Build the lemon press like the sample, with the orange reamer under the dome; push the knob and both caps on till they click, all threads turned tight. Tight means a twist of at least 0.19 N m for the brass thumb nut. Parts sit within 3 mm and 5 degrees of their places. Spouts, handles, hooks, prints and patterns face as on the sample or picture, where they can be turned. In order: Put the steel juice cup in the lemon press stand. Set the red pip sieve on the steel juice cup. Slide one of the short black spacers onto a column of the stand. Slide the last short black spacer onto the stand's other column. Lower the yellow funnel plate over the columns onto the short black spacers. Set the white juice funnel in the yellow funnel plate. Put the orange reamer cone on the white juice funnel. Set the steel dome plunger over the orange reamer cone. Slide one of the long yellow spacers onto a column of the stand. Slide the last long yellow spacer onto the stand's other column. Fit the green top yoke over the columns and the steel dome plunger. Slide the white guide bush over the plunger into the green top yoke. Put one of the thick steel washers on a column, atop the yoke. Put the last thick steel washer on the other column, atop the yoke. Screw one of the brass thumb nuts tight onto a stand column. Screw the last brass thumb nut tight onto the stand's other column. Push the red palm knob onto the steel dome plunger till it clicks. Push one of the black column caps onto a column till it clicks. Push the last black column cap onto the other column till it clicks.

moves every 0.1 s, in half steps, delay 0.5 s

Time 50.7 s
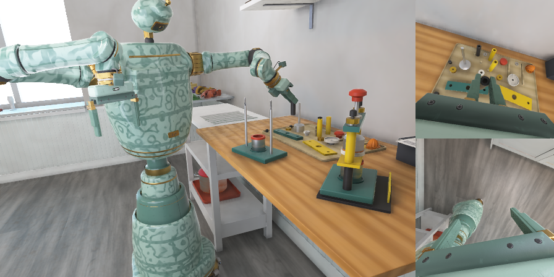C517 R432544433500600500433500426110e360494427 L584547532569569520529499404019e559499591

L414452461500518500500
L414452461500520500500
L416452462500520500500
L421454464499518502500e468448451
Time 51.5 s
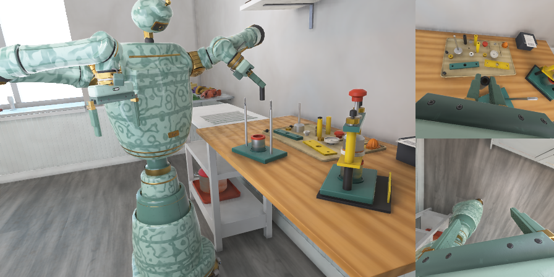C517 R432544433500600500433500426110e360494427 L548526515572569499501498400019e552473571

L494494498
hold
hold
L500500500500502500500
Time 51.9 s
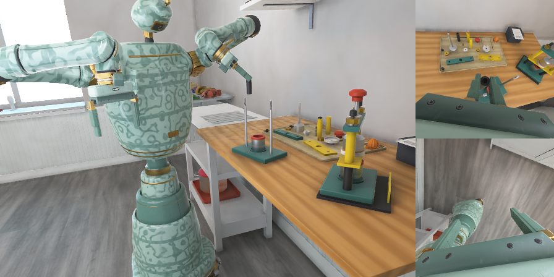C517 R432544433500600500433500426110e360494427 L537520509572570494493499400019e547467564

hold
L499500502
hold
hold
hold
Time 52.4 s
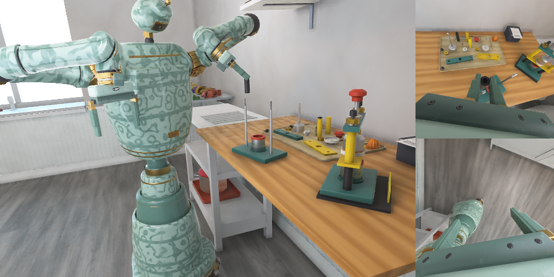C517 R432544433500600500433500426110e360494427 L537520509571570494492499400019e547466563

L497502497
L494504494
L492504493
L492504493
L494506494
L494506494
